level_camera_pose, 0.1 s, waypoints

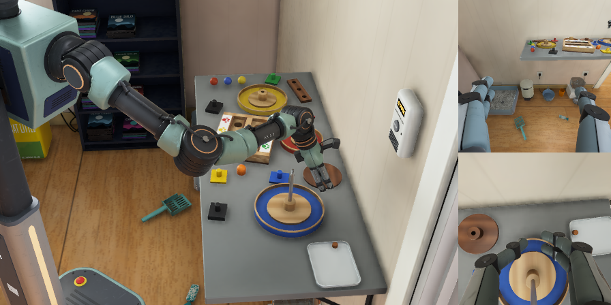R 277 1085 1210, 42 91 -5, 2 -6 -100, 20, tips 0 -19 146, 12 18 147, -12 18 146. L -554 1074 1847, 94 34 10, 8 8 -99, 126, tips 0 75 145, 12 -74 147, -12 -74 147. Base. Camera 1213, 0 63 78, 100 0 0
R569771553542591495502494400020t500500500i500500500m500500500 L362769712594534510508508401126t500500500i500500500m500500500 B500500500

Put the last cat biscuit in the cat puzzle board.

R575785524543588481491484402020m500501501 L361769712
